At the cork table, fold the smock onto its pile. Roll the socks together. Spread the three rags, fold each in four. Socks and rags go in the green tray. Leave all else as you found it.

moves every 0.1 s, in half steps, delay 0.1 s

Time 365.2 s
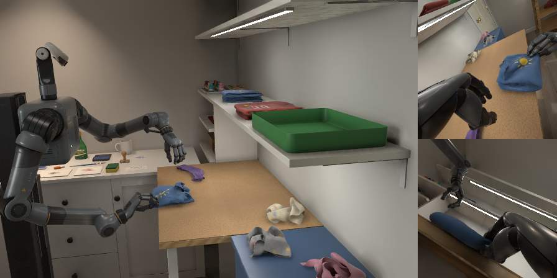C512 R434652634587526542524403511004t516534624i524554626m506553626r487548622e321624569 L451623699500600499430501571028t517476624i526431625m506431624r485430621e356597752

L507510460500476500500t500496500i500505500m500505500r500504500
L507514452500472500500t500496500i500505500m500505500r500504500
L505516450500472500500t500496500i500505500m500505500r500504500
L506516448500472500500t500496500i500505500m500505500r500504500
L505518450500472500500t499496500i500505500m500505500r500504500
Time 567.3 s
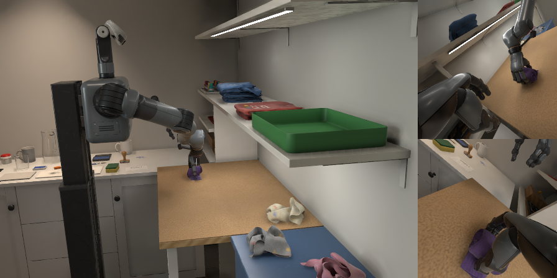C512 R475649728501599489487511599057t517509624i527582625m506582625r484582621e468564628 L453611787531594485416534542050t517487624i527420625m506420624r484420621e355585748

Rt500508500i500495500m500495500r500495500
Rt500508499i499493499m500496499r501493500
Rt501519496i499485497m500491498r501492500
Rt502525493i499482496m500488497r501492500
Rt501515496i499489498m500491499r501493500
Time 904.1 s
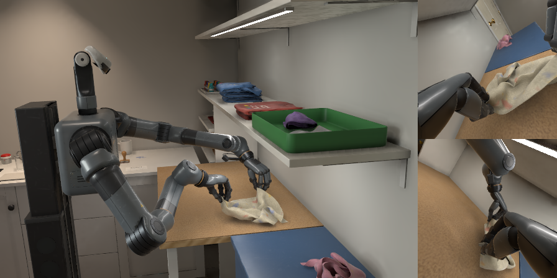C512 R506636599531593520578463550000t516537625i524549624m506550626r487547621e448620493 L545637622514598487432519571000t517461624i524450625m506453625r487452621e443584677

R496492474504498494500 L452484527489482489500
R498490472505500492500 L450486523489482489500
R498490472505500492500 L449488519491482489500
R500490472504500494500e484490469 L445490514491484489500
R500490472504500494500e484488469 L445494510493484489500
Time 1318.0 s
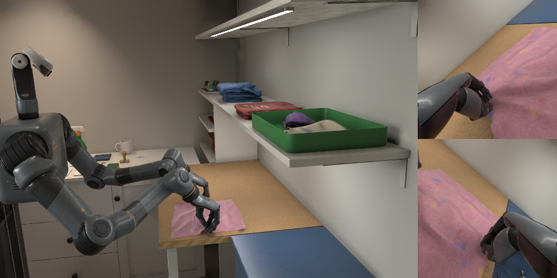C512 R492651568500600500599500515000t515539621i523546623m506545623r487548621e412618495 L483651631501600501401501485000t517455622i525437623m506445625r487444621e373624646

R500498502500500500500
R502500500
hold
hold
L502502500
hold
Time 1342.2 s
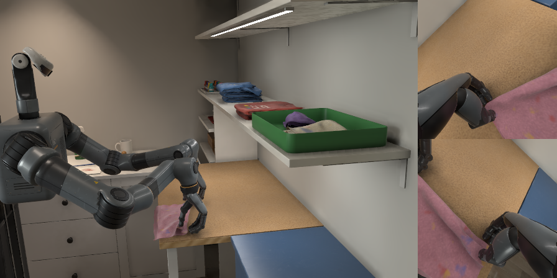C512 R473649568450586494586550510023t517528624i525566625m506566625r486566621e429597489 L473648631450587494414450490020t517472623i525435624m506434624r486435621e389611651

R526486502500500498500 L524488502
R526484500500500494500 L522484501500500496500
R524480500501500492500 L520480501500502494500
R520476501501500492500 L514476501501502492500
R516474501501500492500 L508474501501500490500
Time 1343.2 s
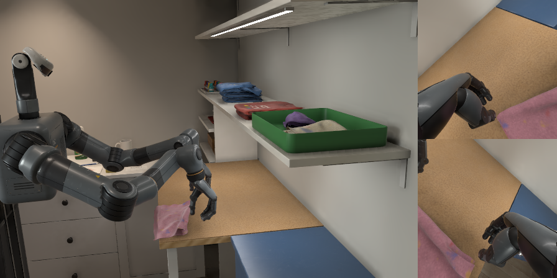C512 R484637569463593496592537511023t517528624i525566625m506566625r486566621e432592490 L481636631463593496408463489020t517472623i525435624m506434624r486435621e392607652

R500478500501500492500 L500480500501500492500
R500482498500500494500 L500486502500500494500
R500488498500500496500 L500490500500500496500
R500494500
L500498500
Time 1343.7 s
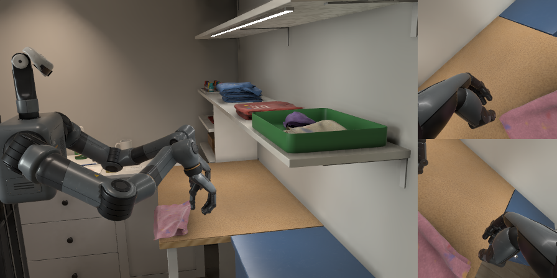C512 R484632569469595496594531511023t517528624i525566625m506566625r486566621e432591488 L481632631469595496406469489020t517472623i525435624m506434624r486435621e390608653

hold
hold
R494500502500500498500t500495500i500504500m500505500r500505500 L496500498500500498500t500506500i501493500m500494500r499494500
R490500501t500490500i501510500m500510500r499510500 L492500497t500512500i501488500m500488500r499489500
R484500501500500498500t500485500i501515500m500514500r499514500 L488498497500500498500t500517500i502483500m500485500r499488501
R480500503500500498500t500483500i502517500m500516500r499516500 L484498495500500498500t500518500i502483500m500484500r499484500
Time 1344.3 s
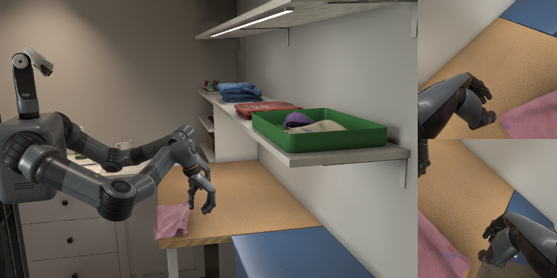C512 R483632569470595496595531511031t517523624i526570625m506571625r485571621e431591488 L480632631470595497405470489031t517477623i526429624m506429624r485429621e389609654

R474500504500500498500t500482500i502517500m500517500r498518500e497500490 L480500493500500496500t500519500i502482500m500482500r498481500
R470500504500500496500t500485500i501514500m500515500r499515500 L476500492t500514500i501487500m500486500
R468500504500500496500i501508499 L474500492500500496500r499491500
R468500504500500496500 L477500490500500496500
R468500504500500496500 L477500490500500496500
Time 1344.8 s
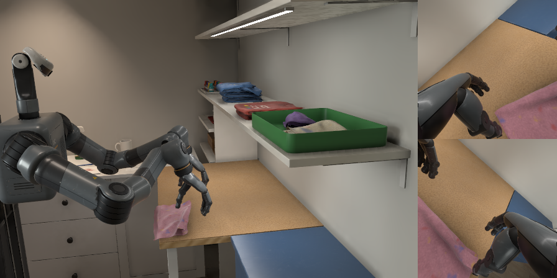C512 R476632570473596497596527511078t517500624i528594625m506594625r483594621e430592485 L475632629473596497404473489078t516501623i528406625m506406624r483406621e384612655

R468502506500500496500 L474500492502500496500
R468502506500500496500 L474502492502500496500
R468500504500500496500 L475502490500500496500
R468502504500500496500 L473500490500500496500
R470502504500498496500 L471500490500500496500
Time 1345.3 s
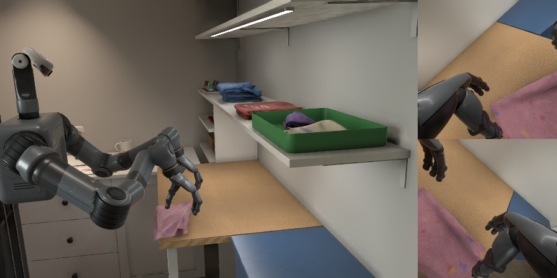C512 R468632571477597497597524511080t517498624i528595624m506595625r483595621e428594483 L469632627477597498403477488080t516502623i528405625m506405624r483406621e378615656

R470504504500498496500 L471502490500500496500
R470504504500500494500 L471502490500500496500
R472504504502500494500 L471502488500500494500
R476504504502500494500 L471502488500500494500
R480508503500500494500 L469504488500500494500
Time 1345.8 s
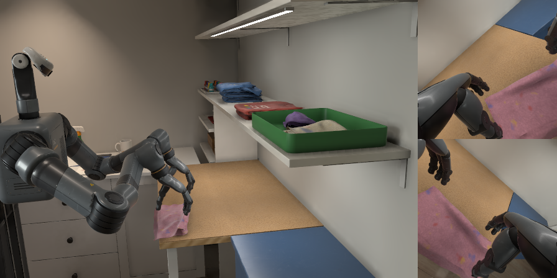C512 R459633573482598498598518512080t517498624i528595624m506595625r483595621e426597482 L460633624482598498402482488080t516502623i528405625m506405624r483406621e370618657

R484512503500500494500 L471504490500500494500e469504510
R488520503500500494500e496504496 L475506490500500496500
R490528501500500496500 L478510493500500496500
R494530500500500498500 L482510493500500496500
R494530500500500498500 L486510495
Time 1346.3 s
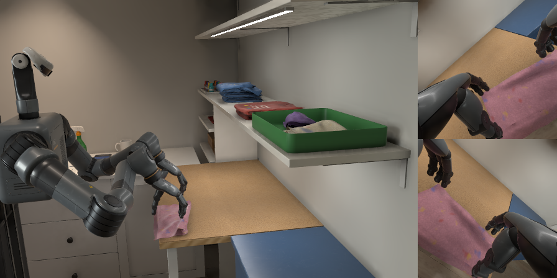C512 R455638573487599498598513512080t517498624i528595624m506595625r483595621e425599481 L453634621488599498402487488080t516502623i528405625m506405624r483406621e361620659

R496528502500500496500 L490510495500500498500
R498522500 L492508497
R498516500 L494504498500500498500
R500512500 L494504498
hold
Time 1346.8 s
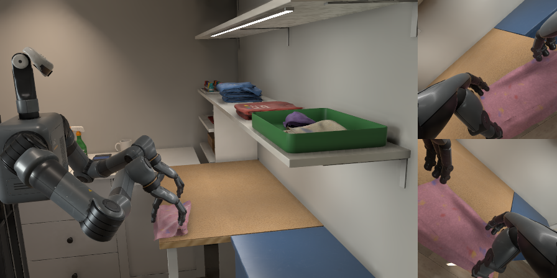C512 R454644573489599498599511512080t517498624i528595624m506595625r483595621e423601481 L450637620490599499401490488080t516502623i528405625m506405624r483406621e357621659

R500502500500500498500
hold
hold
R504504500
R508510501
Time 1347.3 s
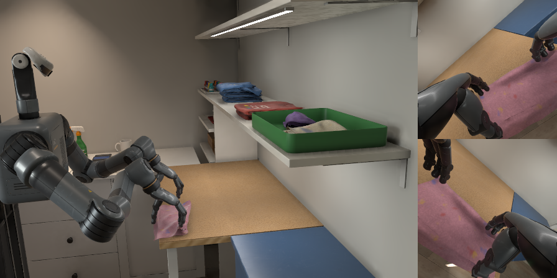C512 R454645573490600498599510512080t517498624i528595624m506595625r483595621e423602481 L450637620490599499401490488080t516502623i528405625m506405624r483406621e357621659

R508512501
R508514501
R508512503
R508512503
R506506500
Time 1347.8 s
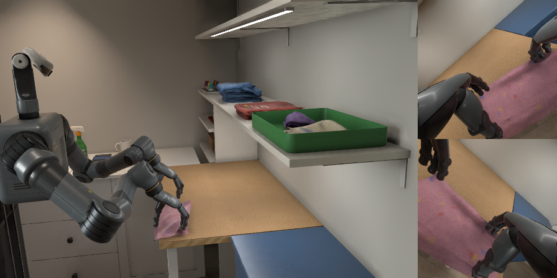C512 R456648574490599498599510512080t517498624i528595624m506595625r483595621e422602481 L450637620490599499401490488080t516502623i528405625m506405624r483406621e357621659

R502502500
hold
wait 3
R500502500
Rm500500499
R500502500
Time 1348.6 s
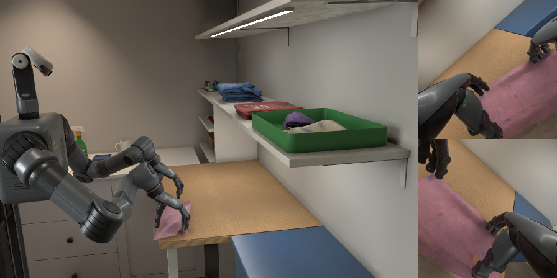C512 R457650574490600498599510512080t517498624i528595624m506595625r483595621e422603481 L450637620490599499401490488080t516502623i528405625m506405624r483406621e357621659

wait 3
Rm500500501
R500502500
hold
hold
R500502500m500501500
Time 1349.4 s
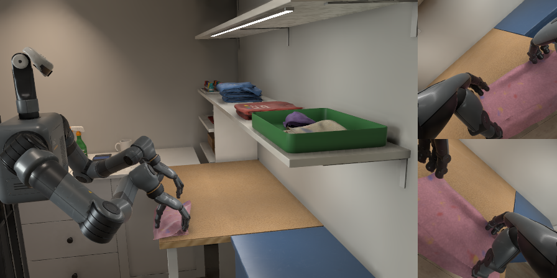C512 R457650574490600498599510512080t517498624i528595624m506595625r483595621e422603481 L450637620490599499401490488080t516502623i528405625m506405624r483406621e357621659

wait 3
R502502500
R508502501
R512502501
R514502501m500502500
R514500503m500503500
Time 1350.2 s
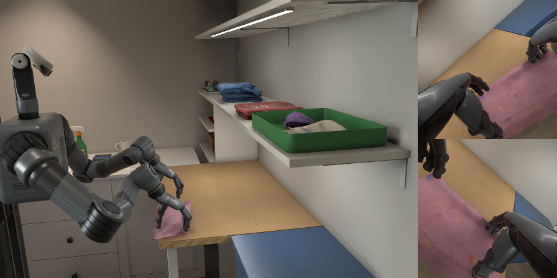C512 R459650574490600498599510512079t517498624i528595624m506593625r483595621e422603482 L450637620490599499401490488080t516502623i528405625m506405624r483406621e357621659

R516500503m500504500
R516502501
R512502501
R512502501m500504500
R514502501
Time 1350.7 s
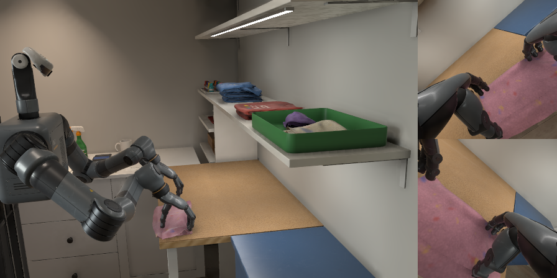C512 R462650575490600498599510512080t517498624i528595624m506594624r483595621e423602483 L450637620490599499401490488080t516502623i528405625m506405624r483406621e357621659

R512502501
Rm500505500
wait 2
R500498500 L502502500
R500494500 L502504500
R500490500502500502500 L500508500
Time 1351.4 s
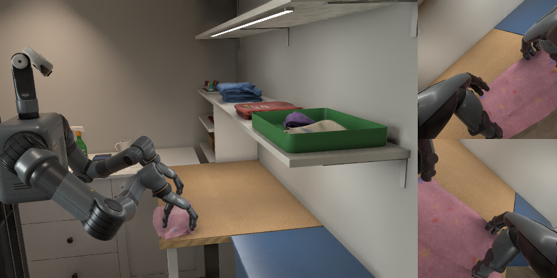C512 R464650575490600498599510512081t517498624i528594624m506596624r483595621e424602483 L450637620490599499401490488080t516502623i528405625m506405624r483406621e357621659

R498486500 L498510500
R494484500m500499500 L498514500
R488484497m500497500 L500516500
R484488495 L500516500
R480494493 L500514500
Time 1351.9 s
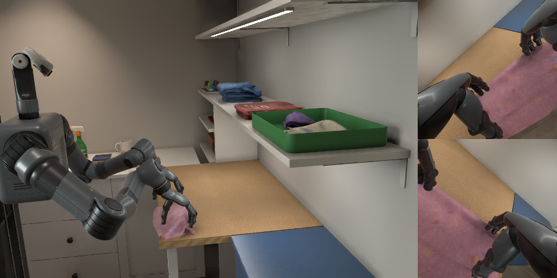C512 R463647575490599499599510512081t517498624i528595624m506597624r483595621e424601483 L450640620490599499401490488080t516502623i528405625m506405624r483406621e356621659

R479498491m500499500 L500510500
R479500491 L500510500
R480502495 L500514500
R482504497 L500518500
R486508497 L500518500
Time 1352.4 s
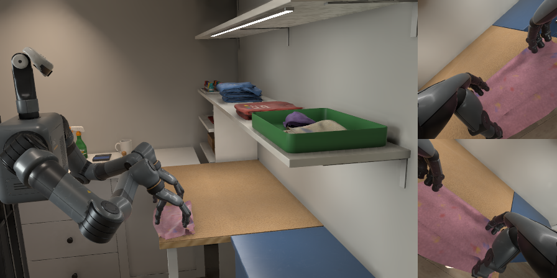C512 R457646572490599499599510512080t517498624i528595624m506595624r483595621e422602480 L450644620490599499401490488080t516502623i528405625m506405624r483406621e354622658

R490512499 L500514500
R494512500 L500510500
R498508500 L498508500
hold
L500500500
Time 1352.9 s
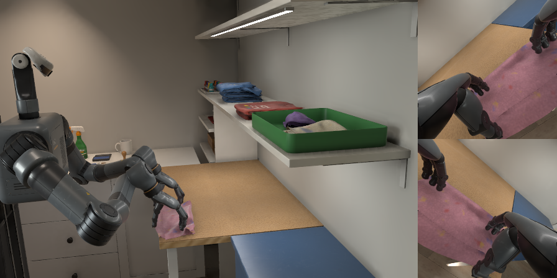C512 R455648572490599499599510512080t517498624i528595624m506595624r483595621e421603479 L450647620490599499401490488080t516502623i528405625m506405624r483406621e353622658

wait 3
R498500500 L500502500
R498502500
L500502500
R500502500 L500502500
R500502500 L498504500
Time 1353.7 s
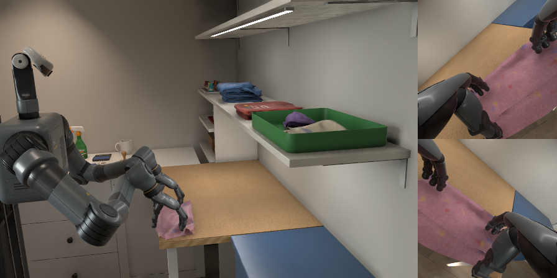C512 R455649572490599499599510512080t517498624i528595624m506595624r483595621e421603479 L450648620490599499401490488080t516502623i528405625m506405624r483406621e353622658

R500502500
hold
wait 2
L500502500
R500502500
L500502500
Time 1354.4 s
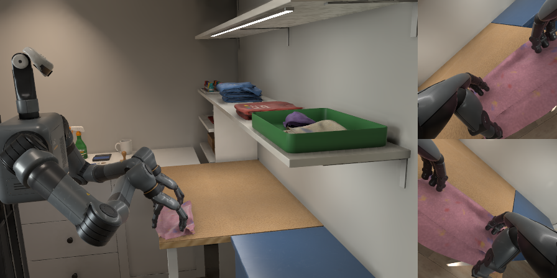C512 R455649572490599499599511512080t517498624i528595624m506595624r483595621e421604480 L450649620490599499401490488080t516502623i528405625m506405624r483406621e352622658

R498502500 L500502500
R498502500
L500502498
hold
L500500500
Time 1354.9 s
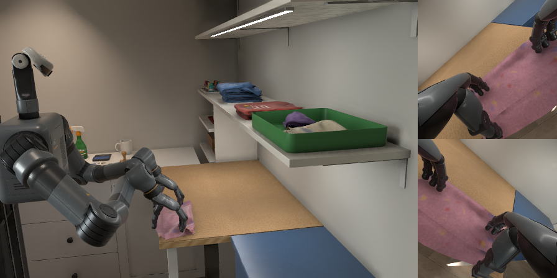C512 R455650572490599499599510512080t517498624i528595624m506595624r483595621e420604480 L450649620490599499401490488080t516502623i528405625m506405624r483406621e352623658

hold
R500500500
hold
R500502500 L498502500
hold
R500502500 L500502500
L500502500
R500502500 L500504500
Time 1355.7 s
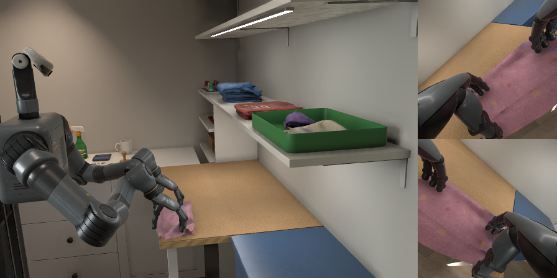C512 R455650572490599499599510512080t517498624i528595624m506595624r483595621e420604480 L450650620490599499401490488080t516502623i528405625m506405624r483406621e352623658

hold
hold
R500502500
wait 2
R498502500 Lm500499501
hold
R500502500
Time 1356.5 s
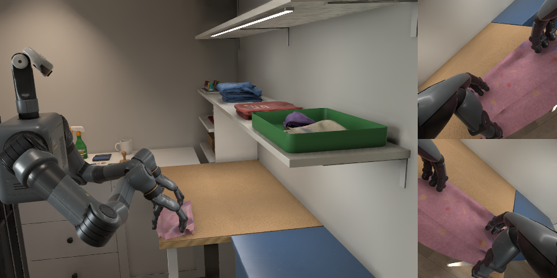C512 R455650572490599499599510512081t517498624i528595624m506596624r483595621e420604480 L450650620490600499401490488080t516502623i528405625m506405624r483406621e352623657

Rm500499501 L500504500
L500504500500502502500m500498500
Rm500498501
L500504500500500502500
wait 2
R496502500 L496504500
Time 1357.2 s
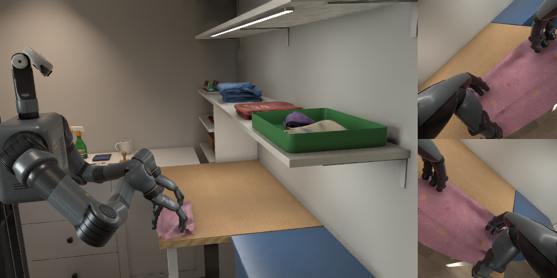C512 R455650572490600499599510512080t517498624i528595624m506595625r483595621e420604480 L450650620490600499401490488080t516502623i528405625m506405625r483406621e352623658

R494502500 L492502499
R492502499m500498500 L490502501
R492502499 L490502501
R492502499500500502500 L488502501m500502500
R492500499 L488502499m500503500
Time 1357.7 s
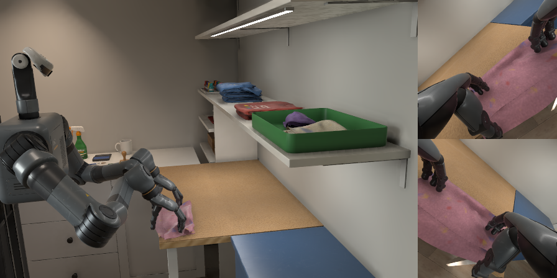C512 R453650572490600499599510512080t517498624i528595624m506595625r483595621e420604479 L448650620490600499401490488082t516502623i528405625m506402624r483406621e350623658

R492500499m500498500 L490502499m500504500
R492502499 L490502499
R492500499 L488502501m500503501
R492500501 L490500501m500503501
Rm500499500 L494500502
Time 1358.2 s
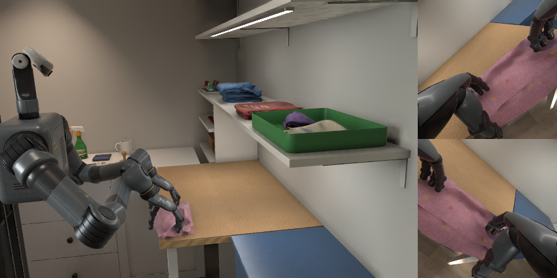C512 R451650572490599499599510512080t517498624i528595624m506595625r483595621e419605479 L445650620490600499401490488081t516502623i528405625m506404624r483406621e347622658

Lm500503500
R500500500 L500502500
Lm500502500
hold
R500498500m500501500
R500494500
R500490500
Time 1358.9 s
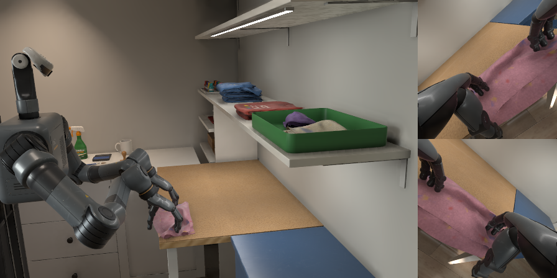C512 R451650572489599499599511512080t517498624i528595624m506594625r483595621e419605479 L444650620490599499401490488080t516502623i528405625m506406625r483406621e347622658

R500486500 Lm500501500
R498480500
R496478500
R488482501
R480488503
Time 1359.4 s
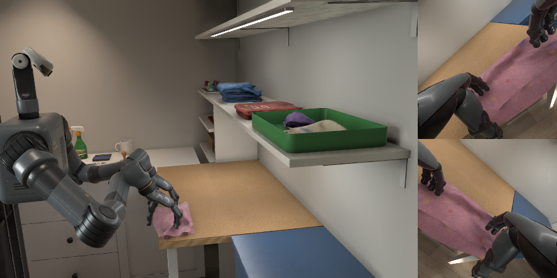C512 R450646572489599499599511512080t517498624i528595624m506595625r483595621e420604479 L444650620490599499401490488080t516502623i528405625m506405625r483406621e347622658

R476492502
R474494502
R478502503
R480512501 Lm500500501
R486518499
